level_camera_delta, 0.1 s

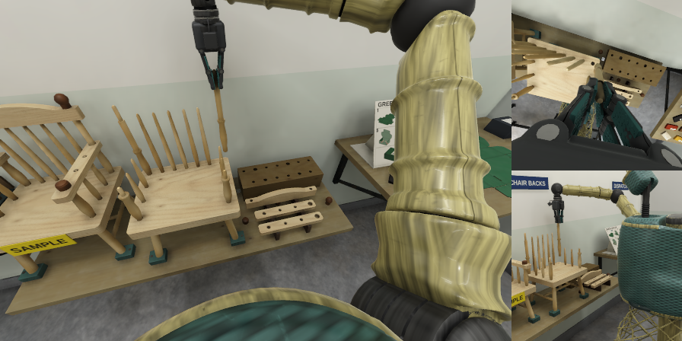R -124 208 631, 1 100 0, 97 -1 24, 10. Base. Head -24 43. Camera 779, 0 68 73, 100 0 0

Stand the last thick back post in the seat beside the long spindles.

R482524490500500501490 B500500500 E500500
